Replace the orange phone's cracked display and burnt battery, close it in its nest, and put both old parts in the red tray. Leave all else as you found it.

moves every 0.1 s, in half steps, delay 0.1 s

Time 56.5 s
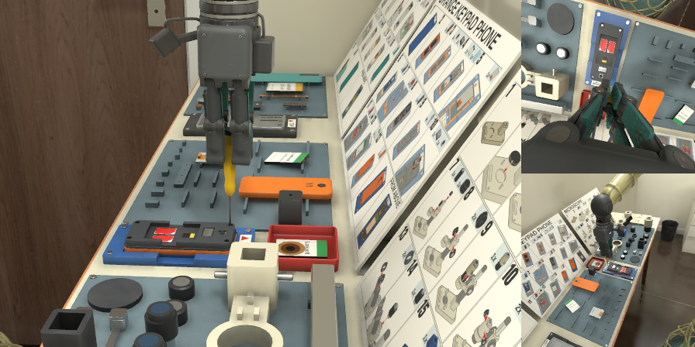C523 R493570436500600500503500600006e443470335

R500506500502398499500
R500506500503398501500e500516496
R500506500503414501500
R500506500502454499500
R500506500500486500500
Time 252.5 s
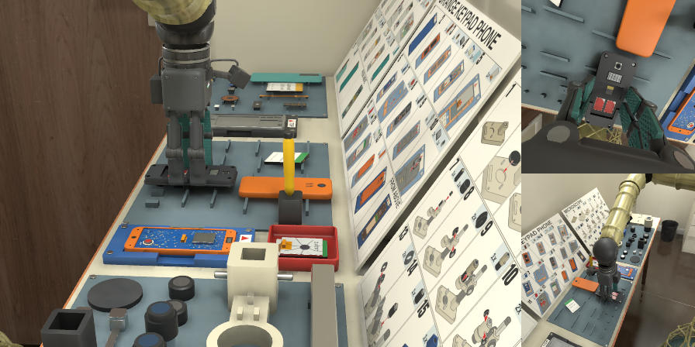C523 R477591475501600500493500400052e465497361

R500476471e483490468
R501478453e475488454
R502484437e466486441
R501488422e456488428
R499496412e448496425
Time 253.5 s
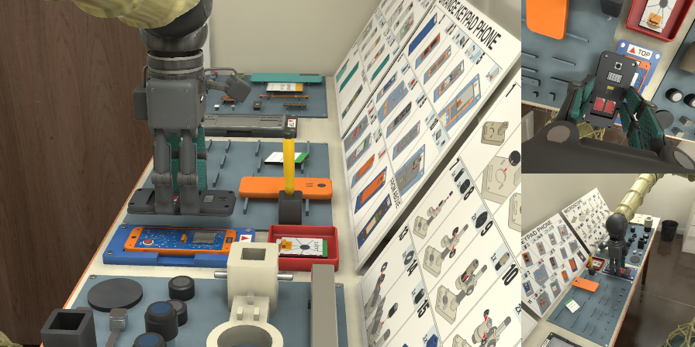C523 R478586439501600500493500400052e444492331

R501514464
R500510480
R499508494
R499504498
hold
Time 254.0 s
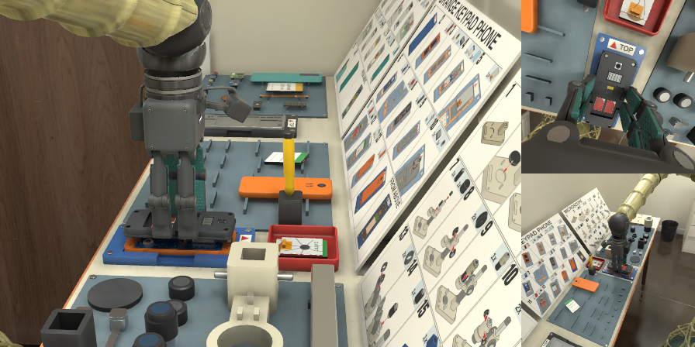C523 R478589432501600499493499400052e439493325

hold
hold
R501500502
hold
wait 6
R498504501
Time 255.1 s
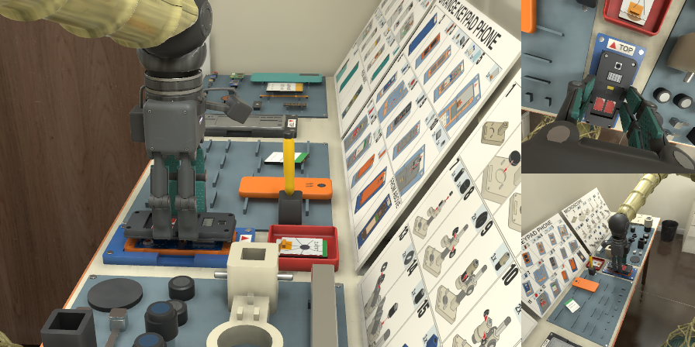C523 R478589432501600499493499400052e439493325

R498508501
R501508502
R501506502
R498506501499498498500
R498506501
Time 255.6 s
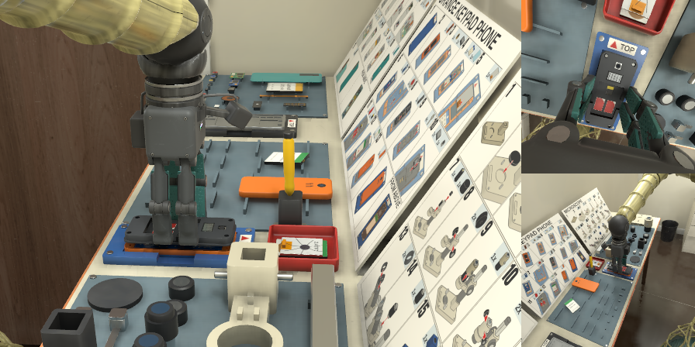C523 R478591432501600499493499400052e439494325

R500506500
hold
hold
R500500500
hold
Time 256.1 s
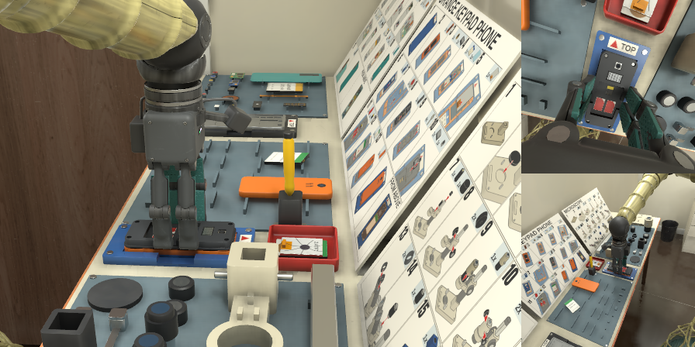C523 R478592432501600499494499400052e439495325

hold
hold
hold
hold
hold
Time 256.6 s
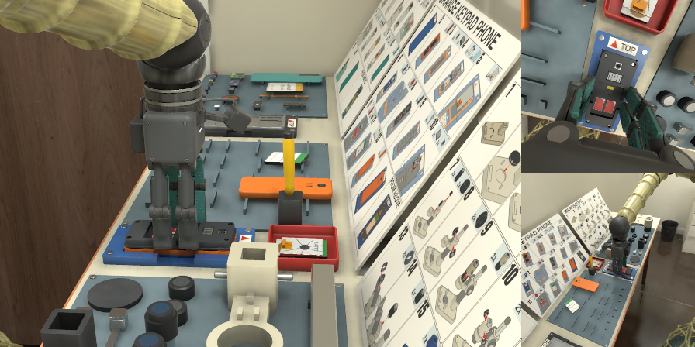C523 R478592432502600499494499400052e439495325

hold
hold
R500504500
R500508500
R500512500
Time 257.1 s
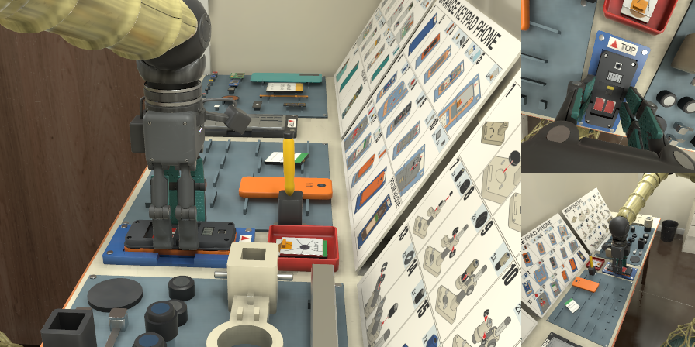C523 R478592432502600499494499400052e439495325

R500516500
hold
R500516500
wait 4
R500508500
R500502500
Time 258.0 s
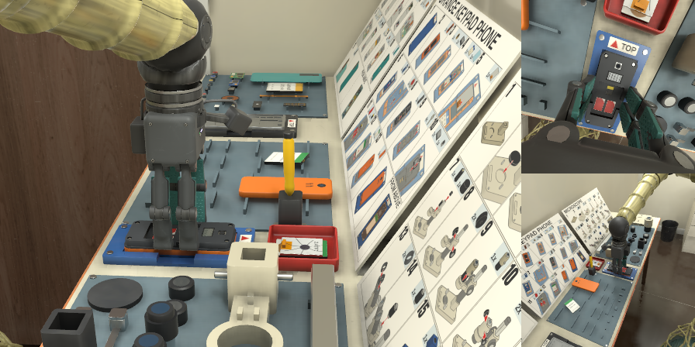C523 R478593432501600499494499400052e439495325

R500498500
R500496500
hold
hold
hold
R500500500500500500500
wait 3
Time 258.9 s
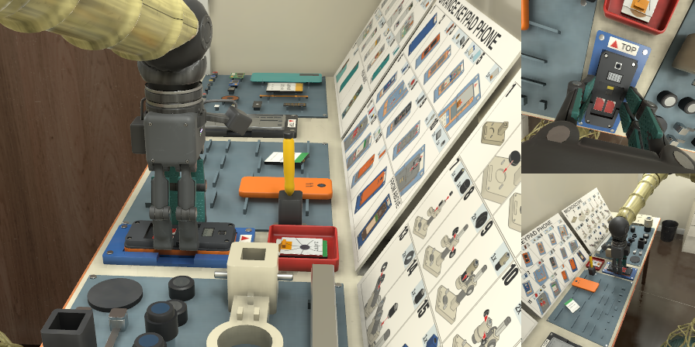C523 R478593432501600499494500400052e439494325

R500500500500500500510
R500500500500500500508
hold
hold
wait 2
R499478503
